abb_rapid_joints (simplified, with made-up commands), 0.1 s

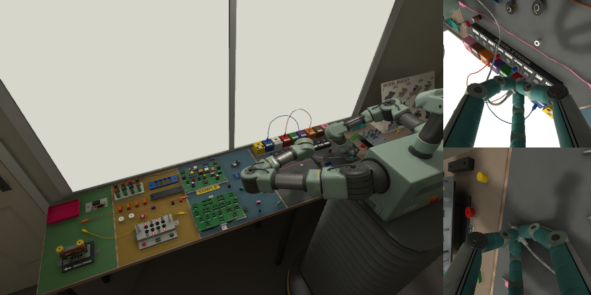R joints 82 23 -118 89 128 -122 48, 426 -257 20, -29 -58 -76, 34 69 -64, 4, tips 0 -7 143, 11 3 145, -11 3 145. L joints 60 48 -75 136 61 -79 71, 461 91 150, 53 -46 -71, -55 46 -70, 5, tips 0 7 143, 12 -4 146, -11 -4 146. Torso joints 428. Base. Camera -338 821 1099, 70 -25 -67, -35 -94 -2
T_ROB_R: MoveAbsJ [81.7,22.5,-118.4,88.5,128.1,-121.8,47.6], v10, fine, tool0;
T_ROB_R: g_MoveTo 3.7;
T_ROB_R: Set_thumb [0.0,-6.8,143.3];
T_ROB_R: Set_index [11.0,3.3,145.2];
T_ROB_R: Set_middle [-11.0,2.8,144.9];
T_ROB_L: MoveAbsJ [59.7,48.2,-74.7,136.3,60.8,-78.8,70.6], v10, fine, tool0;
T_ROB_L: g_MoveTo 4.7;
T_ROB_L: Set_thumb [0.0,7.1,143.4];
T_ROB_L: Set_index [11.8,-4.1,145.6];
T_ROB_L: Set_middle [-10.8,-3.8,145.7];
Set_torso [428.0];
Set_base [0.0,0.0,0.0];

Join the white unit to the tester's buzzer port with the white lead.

T_ROB_R: MoveAbsJ [85.2,25.3,-117.0,93.6,129.2,-120.9,48.1], v300, fine, tool0;
T_ROB_R: g_MoveTo 0.0;
T_ROB_R: Set_thumb [0.0,-1.0,140.0];
T_ROB_R: Set_index [-8.0,-1.8,134.2];
T_ROB_R: Set_middle [8.1,-1.2,134.9];
T_ROB_L: MoveAbsJ [59.7,48.2,-74.7,136.4,60.8,-78.9,70.6], v10, fine, tool0;
T_ROB_L: g_MoveTo 0.0;
T_ROB_L: Set_thumb [0.0,6.1,142.4];
T_ROB_L: Set_index [-0.2,-2.1,139.7];
T_ROB_L: Set_middle [1.2,-2.4,140.5];
Set_base [-0.1,-0.1,0.0];
